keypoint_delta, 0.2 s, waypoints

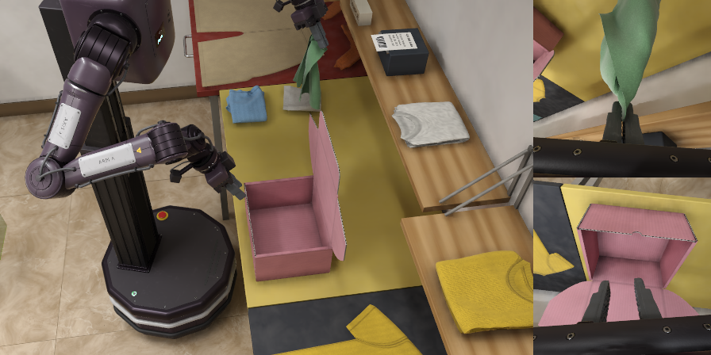R -81 1126 952, 52 85 3, -27 13 95, 31. L 155 1020 1417, 43 84 -33, 55 5 83, 2. Base. Camera 1397, -1 75 66, 100 1 0

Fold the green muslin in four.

R500500500500500501500500501 L515500479496498491500499499 B492498522
